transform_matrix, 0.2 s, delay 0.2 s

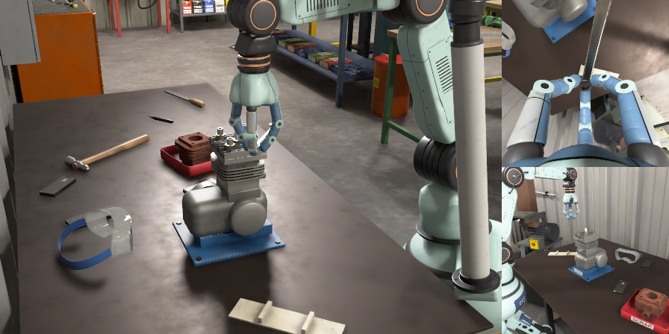R 318 297 302, -1 -2 -100, -95 30 0, 15, tips 0 -16 146, 14 8 146, -12 7 146. Base. Camera -22 1242 711, 32 -86 -41, -94 -34 0
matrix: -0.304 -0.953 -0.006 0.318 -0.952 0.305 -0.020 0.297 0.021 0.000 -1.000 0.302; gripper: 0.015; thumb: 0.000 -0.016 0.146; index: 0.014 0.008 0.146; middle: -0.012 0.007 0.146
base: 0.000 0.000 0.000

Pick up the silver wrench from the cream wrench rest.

matrix: -0.842 -0.538 -0.018 0.367 -0.538 0.842 -0.033 0.260 0.033 -0.019 -0.999 0.299; gripper: 0.000; thumb: 0.001 0.000 0.137; index: -0.001 -0.005 0.135; middle: -0.003 -0.001 0.140
